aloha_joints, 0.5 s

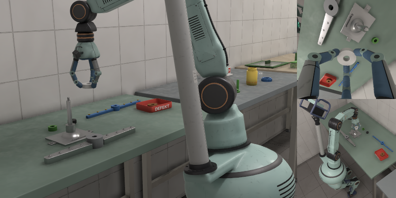R joints -25 4 98 -5 68 26, 391 168 187, 1 -1 -100, 100 1 1, 42, tips 0 -28 146, 24 14 146, -27 15 146. Torso joints 190. Base. Camera -616 960 415, 65 -72 -22, -74 -67 -2
[-0.432, 0.063, 1.713, -0.096, 1.193, 0.454, 0.29, 0.000, -0.028, 0.146, 0.024, 0.014, 0.146, -0.027, 0.015, 0.146, 0.190, 0.000, 0.000, 0.000]

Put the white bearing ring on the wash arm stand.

[-0.565, 0.200, 1.561, -0.111, 1.216, 0.587, 0.19, 0.000, -0.017, 0.143, 0.011, 0.005, 0.140, -0.013, 0.008, 0.141, 0.190, 0.000, 0.000, 0.000]
